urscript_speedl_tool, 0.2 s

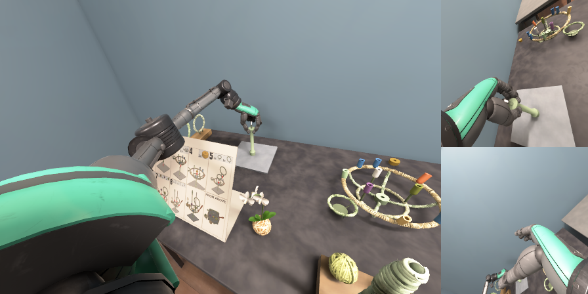R 432 -14 0, -58 -4 81, 81 5 58, 96, tips 15 -12 123, 21 106 124, 4 106 125, -13 107 122, -28 104 102. L 83 368 621, 1 100 0, -100 1 -2, 7, tips 17 -36 123, 24 -57 124, 6 -60 124, -10 -42 57, -22 -42 51. Base. Head 48 28. Camera 522, -9 57 81, 99 15 0

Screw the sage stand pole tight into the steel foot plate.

speedl(in_tool([0.000, 0.000, 0.000, 0.00, 0.00, 0.00]), a=5) # right
rq_move(0) # right
set_thumb([0.000, 0.000, 0.000]) # right
set_index([0.000, 0.000, 0.000]) # right
set_middle([0.000, 0.000, 0.000]) # right
set_ring([0.000, 0.000, 0.000]) # right
set_little([0.000, 0.000, 0.000]) # right
speedl(in_tool([0.003, 0.006, 0.005, 0.02, -0.01, 0.01]), a=5) # left
rq_move(255) # left
set_thumb([0.000, 0.000, 0.000]) # left
set_index([0.000, 0.000, 0.000]) # left
set_middle([0.000, 0.000, 0.000]) # left
set_ring([0.000, 0.000, 0.000]) # left
set_little([0.000, 0.000, 0.000]) # left
set_base([0.000, 0.000, 0.00])
set_head([0.00, 0.00])
